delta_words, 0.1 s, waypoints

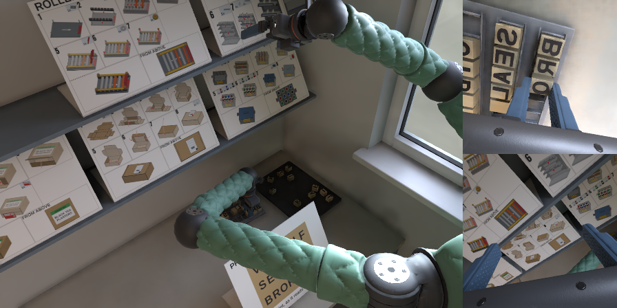R 57 498 982, -61 51 60, 79 46 41, 110. L 0 1402 1170, 0 100 0, 55 0 -84, 25. Base. Camera 1442, -3 67 74, 100 5 0

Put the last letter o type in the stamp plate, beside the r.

R near 1 tipaway 0 L right 1 down 6 ccw 1 close 25 B500500500
